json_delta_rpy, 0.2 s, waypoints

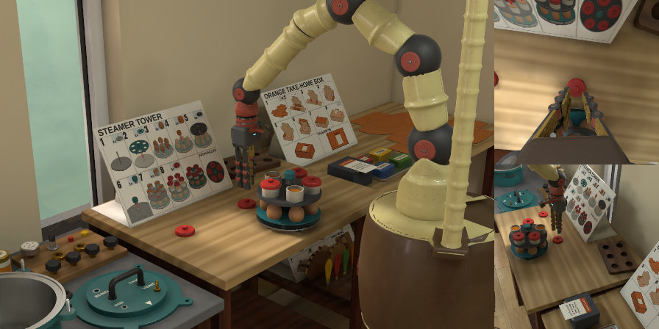R 564 -174 84, -1 1 -100, -34 -94 0, 25. Base. Camera 76 1824 928, 22 -91 -36, -97 -24 0

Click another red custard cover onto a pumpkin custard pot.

{"arm": {"position": {"x": 0.8, "y": 0.4, "z": -22.7}, "rotation": {"roll": -0.4, "pitch": -0.5, "yaw": 0.1}}, "base": {"forward": 0.0, "left": -0.2, "turn_left": 0.0}}
